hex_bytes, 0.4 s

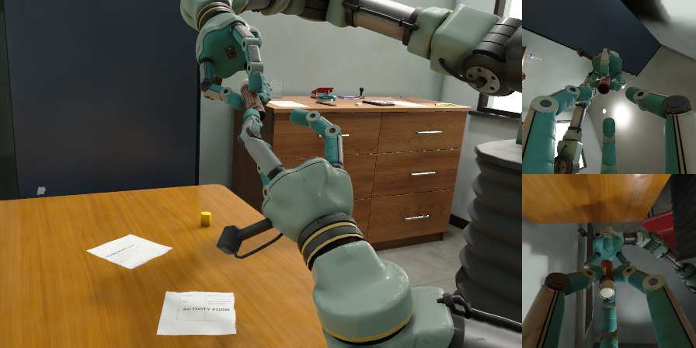R -10 61 622, 34 53 -78, 90 -43 11, 15, tips 0 -17 147, 11 6 146, -14 8 146. L 20 95 549, -35 -50 79, -70 -43 -57, 49, tips 0 33 147, 28 -16 146, -28 -16 146. Camera 341, 1 26 97, 100 -6 0

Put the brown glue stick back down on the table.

ADE6476209B4AEB806FFF80081C7EE7DB7F17F68237E47ED800800800800800800A5A800800800800800800800800800
